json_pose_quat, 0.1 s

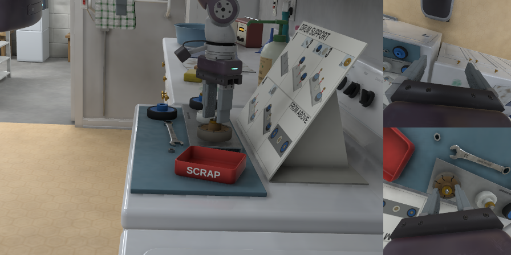R 553 -296 77, 0 0 -100, -47 88 0, 38. L 355 184 252, 1 0 -100, 0 100 0, 94. Base. Camera 325 -1399 370, 15 95 -28, 99 -14 6
{"right": {"position": [0.553, -0.296, 0.077], "rotation": [0.000, -0.244, 0.970, -0.001], "gripper": 0.038}, "left": {"position": [0.355, 0.184, 0.252], "rotation": [0.003, 0.000, 1.000, -0.001], "gripper": 0.094}, "base": [0.000, 0.000, 0.000]}

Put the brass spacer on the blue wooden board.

{"right": {"position": [0.553, -0.296, 0.074], "rotation": [0.001, -0.244, 0.970, -0.001]}, "left": {"position": [0.356, 0.184, 0.252]}}
